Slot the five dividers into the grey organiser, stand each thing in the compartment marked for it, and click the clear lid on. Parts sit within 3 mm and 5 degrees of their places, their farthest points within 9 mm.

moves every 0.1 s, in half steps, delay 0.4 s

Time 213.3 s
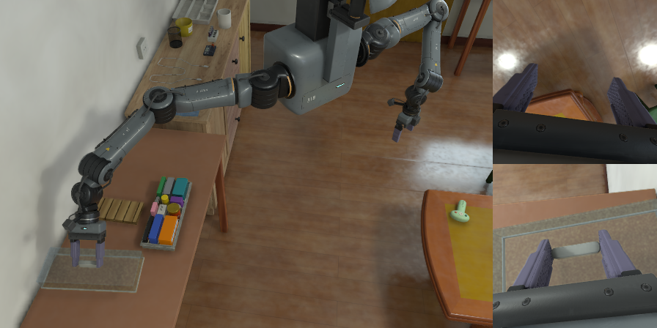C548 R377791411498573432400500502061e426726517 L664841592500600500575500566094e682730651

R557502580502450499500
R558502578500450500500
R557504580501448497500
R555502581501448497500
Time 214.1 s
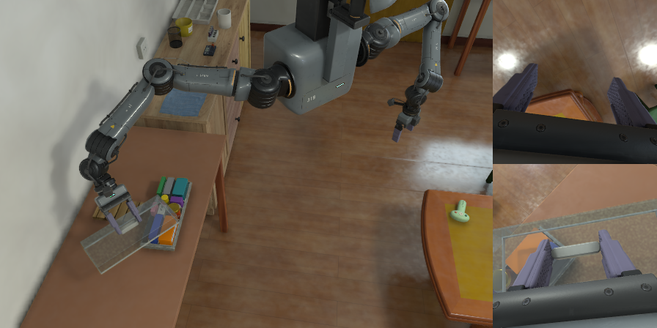C548 R403791444546573450427499432061e425714535 L664841592500600500575500566094e682729651

R548502581502452499500
R544502574502458499500e526444473
R530508550501474497500e518464480
R515514526e505490492
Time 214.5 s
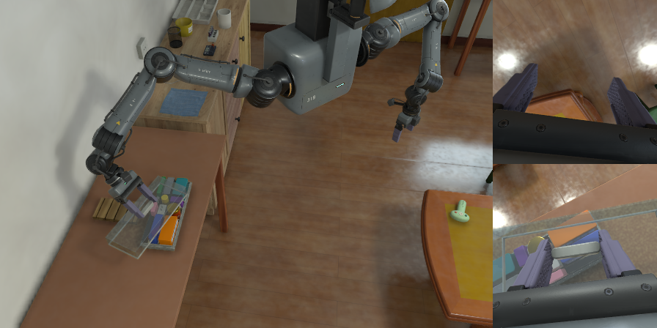C548 R415791462561573471458500409061e428702535 L664841592500600500575500566094e682729651

R505510509500498500500
hold
hold
hold
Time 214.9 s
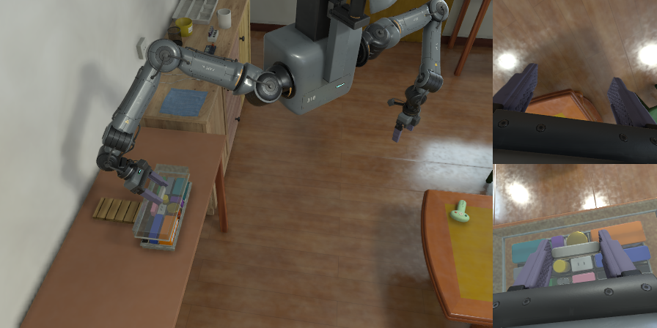C548 R424792476567573491486500401061e433692531 L664841592500600500575500566094e682730651

hold
R494504501499502498500
R488510503500502496500
R492524502499500494500
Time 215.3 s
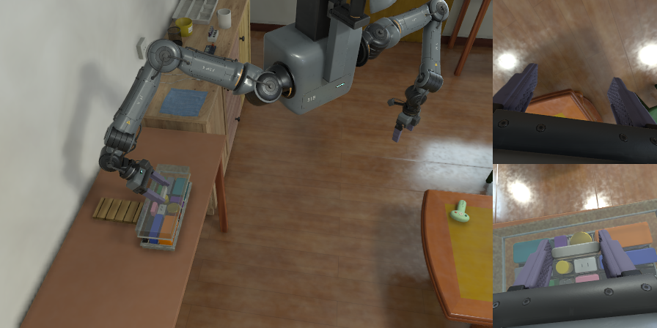C548 R425793478567573491487500401061e433691530 L664841592500600500575500566094e682729651

R498534501499500494500e491526485
R500530500500500496500e494520485
R500522500501500497500e494516490
R499516498e495512496
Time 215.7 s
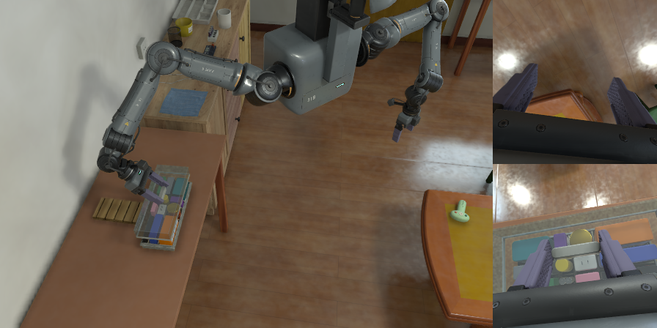C548 R424795478569572490486500401061e432693530 L664841592500600500575500566094e682729651

R500512500e496510498
R500510500e499506498
R500508500e499504498
R503504501e499502498
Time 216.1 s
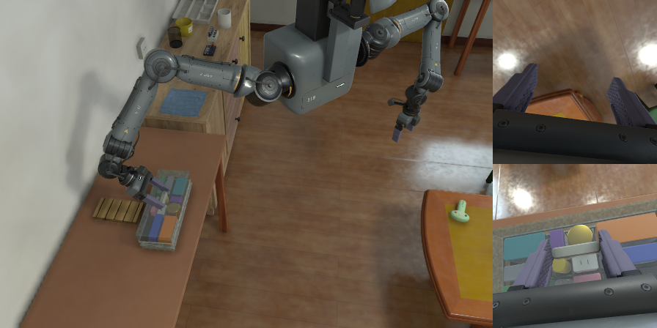C548 R424801478571569490486500401061e430698527 L664841592500600500575500566094e682729651

R504502500e500498500
R504502500500500504500
R504504500501502506500
R502504499500502504500
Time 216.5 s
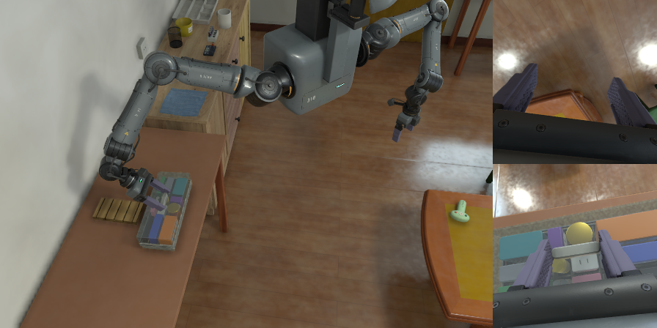C548 R424803478571570490486500401061e430700527 L664841592500600500575500566094e682730651

R502504499499500503500
hold
hold
hold
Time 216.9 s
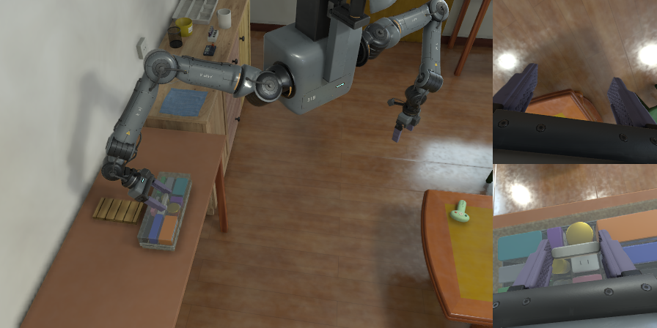C548 R425804478569572491486500401061e430698527 L664841592500600500575500566094e682729651

R500506500
R500512500
R500516500
R501520502
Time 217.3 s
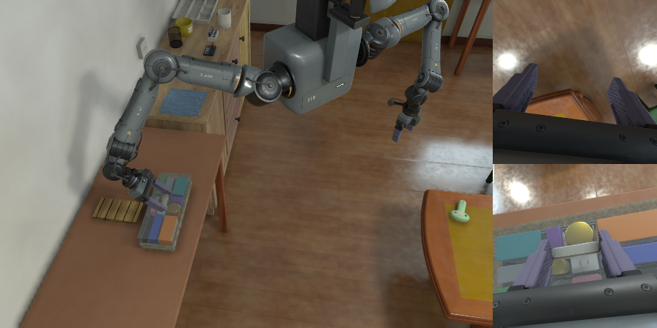C548 R425805478568573491486500401061e430698527 L664841592500600500575500566094e682729651

R501524502
R503526501
R500526500
hold
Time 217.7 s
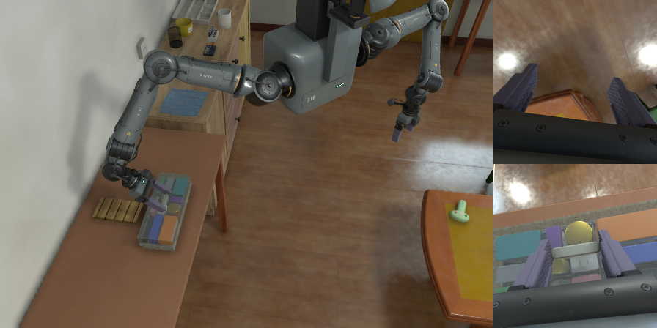C548 R424805478568573491486500401061e430698526 L664841592500600500575500566094e682729651

hold
R500520500
R500512500
R500506500
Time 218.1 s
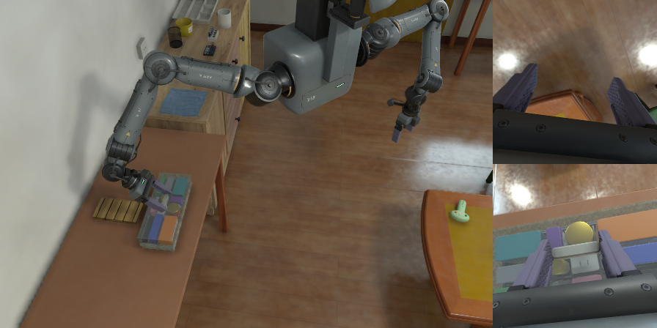C548 R425805478569571491487500401061e430699526 L664841592500600500575500566094e682729651

R500502500
R500498500
R500496500
hold
hold
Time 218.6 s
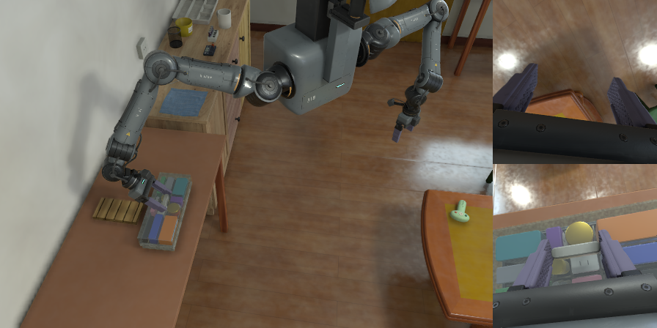C548 R425805478569572491487500401061e430699526 L664841592500600500575500566094e682730651

hold
hold
R500500500501500502533
hold
R500500500
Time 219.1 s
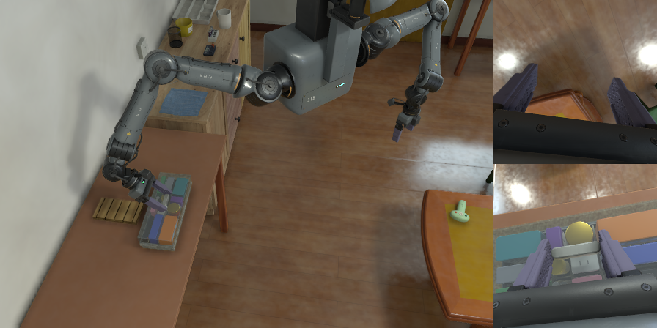C548 R425805478569572491486500401061e430699526 L664841592500600500575500566094e682729651

hold
R498502501
hold
R500500500
R500494500
R500484500
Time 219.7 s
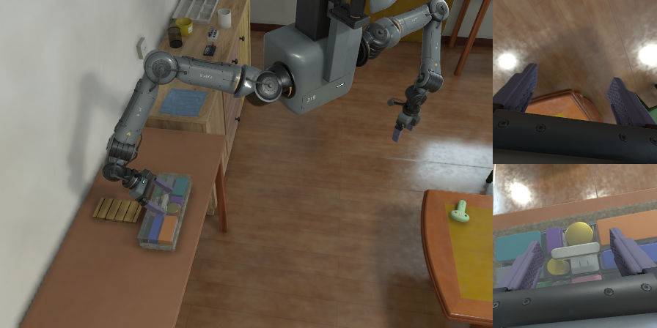C548 R425805478568572491487500401094e430698526 L664841592500600500575500566094e682729651

R496464500
R489446502
R480430502
R478424502
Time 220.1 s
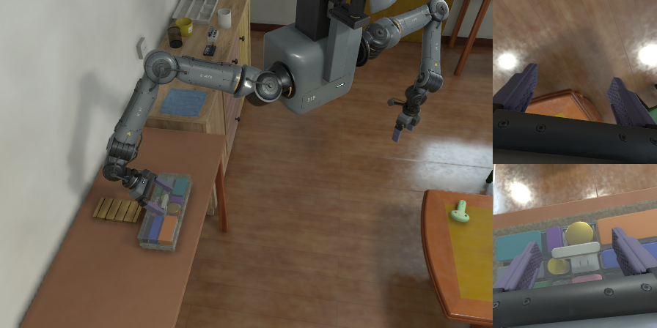C548 R425805478568573491487500401094e430698526 L664841592500600500575500566094e682729651

R482440501
R489462502
R497482502
R498496501
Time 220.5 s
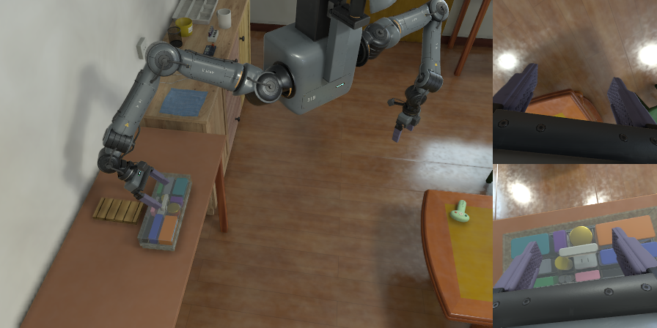C548 R422793478568573491486500401094e433691528 L664841592500600500575500566094e682729651

hold
hold
hold
hold
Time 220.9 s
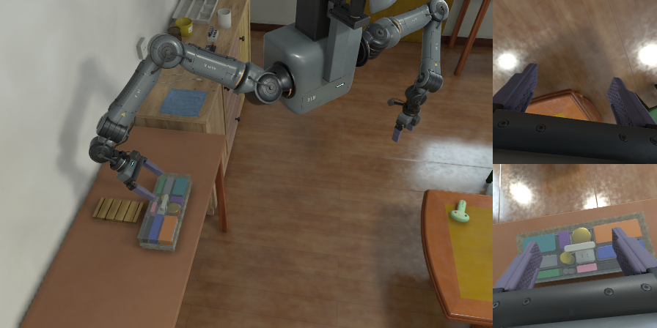C548 R420784479568573491486500401094e435687530 L664841592500600500575500566094e682729651

hold
hold
hold
hold
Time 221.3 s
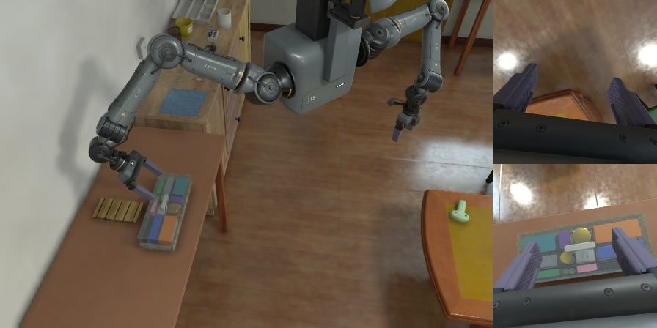C548 R420784479568573491487500401094e435687530 L664841592500600500575500566094e682729651

hold
hold
hold
hold
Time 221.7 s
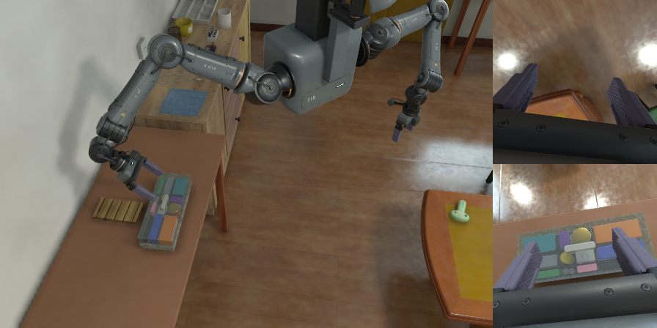C548 R420784479568573491487500401094e435687530 L664841592500600500575500566094e682729651

done
